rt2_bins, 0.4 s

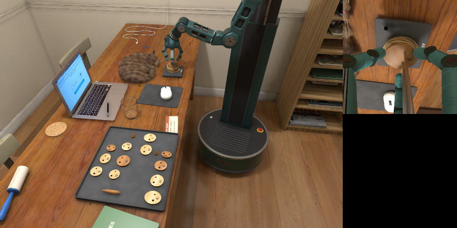R 150 -423 89, 0 0 -100, 14 99 0, 53, tips 0 -35 152, 30 17 152, -30 17 152. Base. Camera 1358 121 827, -68 -32 -67, -40 91 -2

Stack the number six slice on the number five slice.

0 128 128 142 128 128 128 159 128 128 128 128 128 128 128 128 128 128 128 128
